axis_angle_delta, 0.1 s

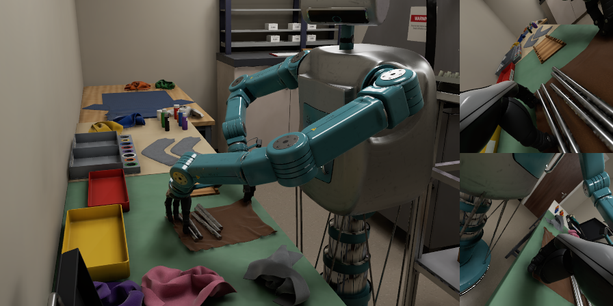R 288 -135 21, 0 6 -100, 5 100 6, 0, tips 11 53 119, 21 45 122, 3 58 126. L 527 -20 20, 0 -2 -100, -20 98 -2, 70, tips 14 -4 125, 21 -89 126, 4 -89 126. Base. Camera 712 1114 589, -27 -91 -31, -96 28 0

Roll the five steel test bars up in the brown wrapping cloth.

right position: 0.0 0.0 0.0; thumb: 0.7 1.5 -0.9; index: -0.1 -1.0 -0.6; middle: 0.2 -1.3 -0.6
left position: -0.6 -0.1 -0.1; rotation: 0.12 0.95 -0.30 0.1; thumb: 0.0 0.0 0.0; index: 0.0 -0.1 0.0; middle: 0.0 0.0 0.0
base: 0.0 0.0 0.0
